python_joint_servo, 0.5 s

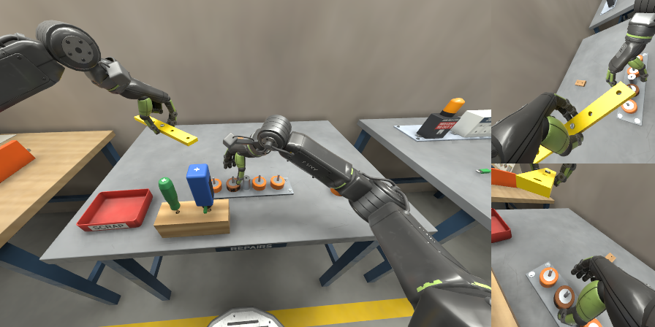R joints 67 24 -55 103 -122 81 -134, 500 11 85, -11 24 -96, 91 42 0, 69, tips 15 5 125, 21 89 126, 4 89 125, -12 90 122, -28 92 108. L joints 116 48 -93 87 103 -70 1, 548 202 235, 4 5 -100, -77 64 0, 26, tips 15 -27 124, 24 -67 125, 6 -67 125, -10 -43 56, -22 -42 51. Torso joints 304. Base. Head -4 41. Camera 107 -5 462, 76 -5 -65, -7 -100 0
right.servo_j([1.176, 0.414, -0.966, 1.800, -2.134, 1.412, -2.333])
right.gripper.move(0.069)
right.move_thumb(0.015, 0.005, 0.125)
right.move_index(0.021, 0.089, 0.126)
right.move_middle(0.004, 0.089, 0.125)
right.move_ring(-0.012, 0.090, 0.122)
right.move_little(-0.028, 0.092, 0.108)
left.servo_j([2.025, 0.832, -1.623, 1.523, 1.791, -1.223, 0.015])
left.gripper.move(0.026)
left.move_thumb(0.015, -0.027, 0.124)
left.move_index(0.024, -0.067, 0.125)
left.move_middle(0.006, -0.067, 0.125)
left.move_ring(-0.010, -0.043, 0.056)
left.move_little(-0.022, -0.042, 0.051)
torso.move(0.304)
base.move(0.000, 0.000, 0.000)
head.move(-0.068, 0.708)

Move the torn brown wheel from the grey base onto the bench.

right.servo_j([1.085, 0.430, -0.993, 1.804, -2.204, 1.341, -2.351])
right.gripper.move(0.062)
right.move_thumb(0.015, 0.010, 0.125)
right.move_index(0.021, 0.086, 0.126)
right.move_middle(0.004, 0.086, 0.125)
right.move_ring(-0.012, 0.087, 0.122)
right.move_little(-0.028, 0.089, 0.109)
left.servo_j([2.027, 0.831, -1.622, 1.520, 1.793, -1.226, 0.014])
left.gripper.move(0.011)
left.move_thumb(0.019, -0.059, 0.111)
left.move_index(0.021, -0.049, 0.119)
left.move_middle(0.005, -0.050, 0.118)
left.move_ring(-0.010, -0.043, 0.055)
left.move_little(-0.021, -0.041, 0.051)
